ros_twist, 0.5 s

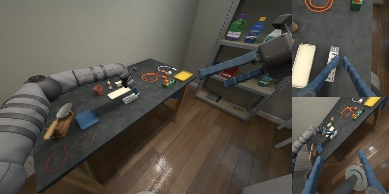R 420 -213 1255, 47 49 -73, 27 -87 -41, 124. L 727 125 948, 35 -25 -90, -69 -72 -7, 8. Camera 105 5 1435, 76 5 -65, 6 -100 0

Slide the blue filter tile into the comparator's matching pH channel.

right_twist: {linear: {x: 0.000, y: 0.000, z: 0.000}, angular: {x: 0.00, y: 0.00, z: 0.00}}
right_gripper: {position: 0.124}
left_twist: {linear: {x: -0.116, y: 0.020, z: 0.074}, angular: {x: 0.18, y: -0.34, z: 0.17}}
left_gripper: {position: 0.073}
